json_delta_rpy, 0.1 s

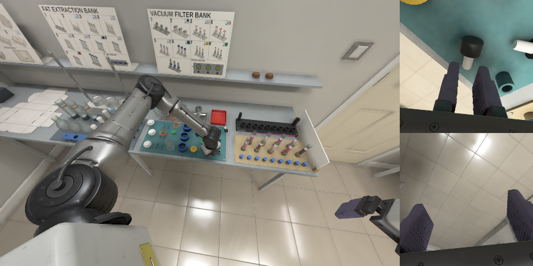R 464 -138 1199, 0 0 -100, 0 -100 0, 94. L 447 314 822, 0 -1 -100, 100 -5 0, 21. Head 55 54. Camera 201 60 1514, 33 48 -81, 82 -57 0

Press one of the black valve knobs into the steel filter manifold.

{"left": {"position": {"x": -0.1, "y": 7.5, "z": 4.7}, "rotation": {"roll": -3.6, "pitch": 0.5, "yaw": 0.0}, "grip": 0.38}}
